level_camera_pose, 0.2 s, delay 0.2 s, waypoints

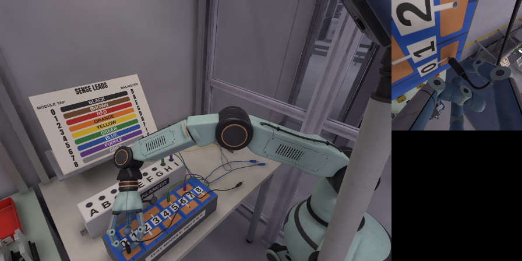R -183 619 340, 8 66 -75, 17 -75 -64, 29, tips 0 29 102, 17 9 147, -16 10 146. Base. Camera 742, 2 54 84, 100 -3 0
R454655335508566425517425436029t500500500i500500500m500500500 B500500500

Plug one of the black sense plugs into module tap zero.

R455653335508566425518425436028 B500501500
